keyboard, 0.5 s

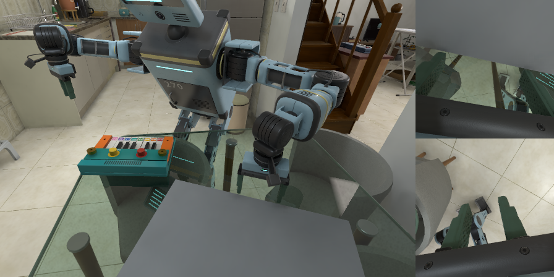R -547 337 813, 0 100 0, -77 0 64, 36. L 155 457 420, 1 100 1, -96 0 29, 100. Base. Camera 479, 1 55 83, 100 -2 0

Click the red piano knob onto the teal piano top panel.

L> a3 r78 w52
